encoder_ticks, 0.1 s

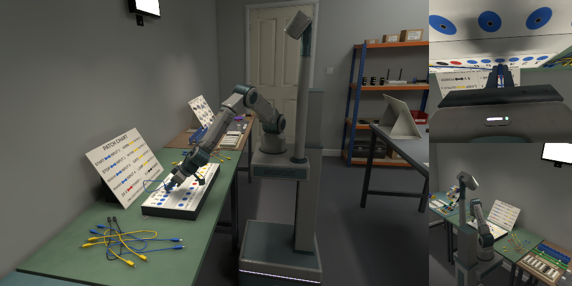R joints -68 52 -12 85 -59 35 107, 508 516 77, 71 1 -71, -3 100 -2, 11. Torso joints 519. Base. Camera 31 1477 639, 24 -92 -32, -97 -24 -5
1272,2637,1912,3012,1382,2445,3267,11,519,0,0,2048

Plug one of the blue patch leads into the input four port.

1273,2642,1915,3007,1384,2444,3264,7,519,0,0,2048
